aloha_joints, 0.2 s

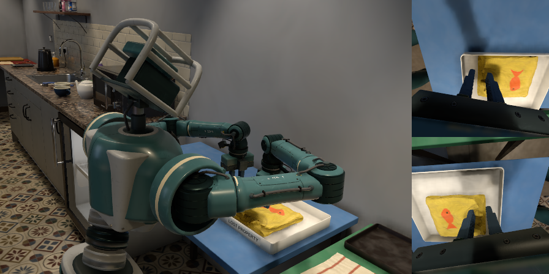R joints 95 29 -93 99 91 -87 -30, 464 -89 938, 6 0 -100, -98 -17 -6, 24. L joints 83 25 -78 98 -98 99 149, 458 72 938, 4 2 -100, 98 -21 4, 24. Torso joints 357. Base. Camera -383 -804 1507, 59 75 -31, 79 -60 5
[1.445, 0.439, -1.369, 1.708, -1.712, 1.737, 2.605, 0.22, 1.652, 0.511, -1.631, 1.730, 1.584, -1.521, -0.527, 0.22, 0.357, 0.000, 0.000, 0.000]

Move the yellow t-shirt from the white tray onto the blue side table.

[1.423, 0.417, -1.383, 1.646, -1.736, 1.715, 2.635, 0.26, 1.621, 0.474, -1.640, 1.659, 1.561, -1.495, -0.506, 0.26, 0.357, 0.000, 0.000, 0.000]
